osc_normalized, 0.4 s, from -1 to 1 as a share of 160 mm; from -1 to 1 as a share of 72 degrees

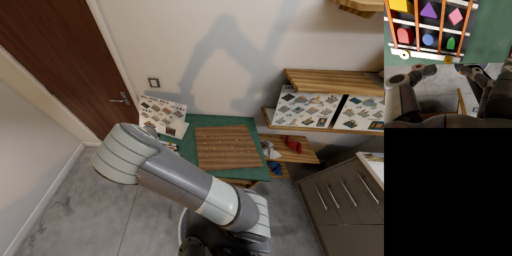R 356 409 979, 0 -6 -100, -4 -100 6, 51, tips 0 -37 161, 30 125 157, 0 38 167, -30 125 157. Base. Camera 14 164 1792, 60 6 -79, 9 -100 0

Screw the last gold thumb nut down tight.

[0.283, 0.207, 0.318, 0.043, -0.002, 0.000, -0.30, 0.000, -0.115, 0.045, 0.000, 0.000, 0.000, 0.000, 0.102, 0.026, 0.000, 0.000, 0.000, 0.000, 0.000, 0.000]
